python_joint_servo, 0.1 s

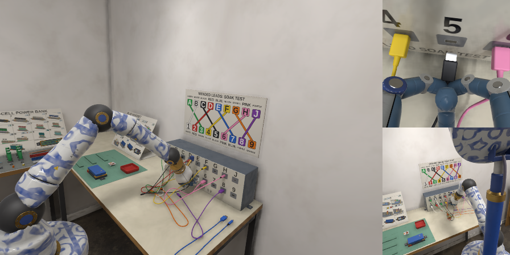R joints -5 38 -18 94 57 23 57, 703 -52 31, 59 8 -80, -28 -91 -29, 9, tips 0 -8 132, 6 7 132, 18 -10 96. Torso joints 426. Base. Camera 30 -677 561, 70 67 -24, 70 -71 6
arm.servo_j([-0.088, 0.660, -0.321, 1.637, 1.001, 0.397, 1.003])
arm.gripper.move(0.009)
arm.move_thumb(0.000, -0.008, 0.132)
arm.move_index(0.006, 0.007, 0.132)
arm.move_middle(0.018, -0.010, 0.096)
torso.move(0.426)
base.move(0.000, 0.000, 0.000)

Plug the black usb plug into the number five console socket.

arm.servo_j([-0.095, 0.683, -0.326, 1.609, 0.998, 0.402, 1.020])
arm.gripper.move(0.000)
arm.move_thumb(0.000, -0.002, 0.129)
arm.move_index(0.001, 0.000, 0.127)
arm.move_middle(0.018, -0.010, 0.095)
